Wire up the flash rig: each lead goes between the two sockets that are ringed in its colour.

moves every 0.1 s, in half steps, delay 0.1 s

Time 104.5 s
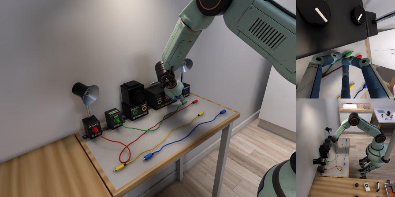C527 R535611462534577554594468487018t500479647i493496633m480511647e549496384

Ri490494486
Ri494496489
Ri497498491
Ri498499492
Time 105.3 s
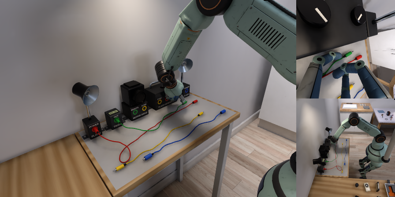C527 R535611462534577554594468487026t500481645i481489607m480511647e549496384

Rt500504497i500500492
Rt500503497i501500492
Ri501500493
hold
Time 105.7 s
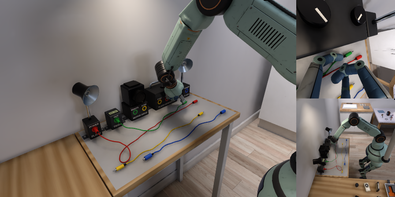C527 R535611462534577554594468487023t500485641i482489597m480511647e549496384

hold
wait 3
R519504514498502500500
R536512527
R539526529500502500500
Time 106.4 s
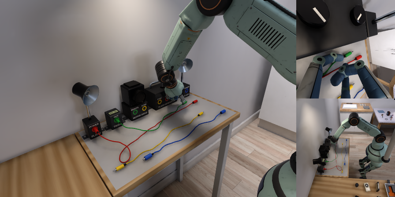C527 R537611464534578553594468486022t500486641i482489595m480511647e551497386

R529538522500502500500
R519542512
R507534505
R502520502
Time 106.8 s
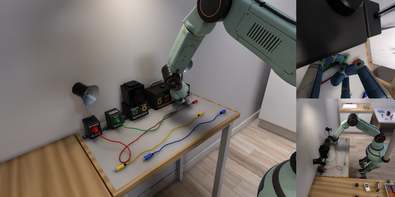C527 R543619468535578552594468485021t500486641i482489595m482512646e551502390

Rm495499502
Rm488498504
Rm483496505
Rm479495505
